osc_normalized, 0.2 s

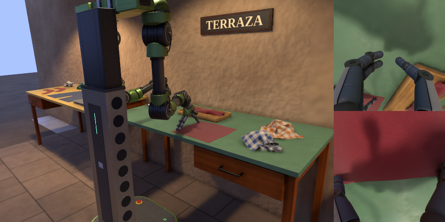R 460 -86 798, -1 0 -100, -100 3 1, 126, tips 0 -103 127, 12 102 129, -12 102 129. L 531 200 877, 0 0 -100, 96 29 0, 26, tips 0 22 145, 12 -21 146, -12 -21 146. Base. Camera -762 -1138 1355, 67 69 -26, 71 -70 -4

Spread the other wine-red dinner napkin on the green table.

[-0.001, 0.100, 0.003, 0.000, 0.000, 0.000, -1.00, 0.000, 0.000, 0.000, 0.000, 0.000, 0.000, 0.000, 0.000, 0.000, 0.000, 0.000, 0.000, 0.000, 0.000, 0.000, 0.58, 0.000, 0.000, 0.000, 0.000, 0.000, 0.000, 0.000, 0.000, 0.000, 0.000, 0.000, 0.000]
